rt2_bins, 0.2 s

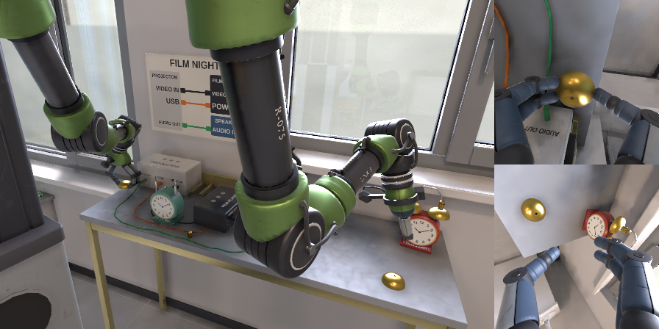R 575 -379 171, 59 -19 -79, 79 32 52, 52, tips 0 -35 146, 12 34 147, -12 34 147. L 490 556 27, 2 -13 -99, -19 97 -13, 44, tips 0 30 129, 12 -31 131, -12 -31 131. Base. Camera -186 -409 578, 78 49 -38, 54 -84 2

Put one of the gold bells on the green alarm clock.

0 128 128 128 128 128 128 151 128 128 128 128 128 128 128 128 128 128 128 137 128 128 128 195 128 128 128 128 128 128 128 128 128 128 128 128
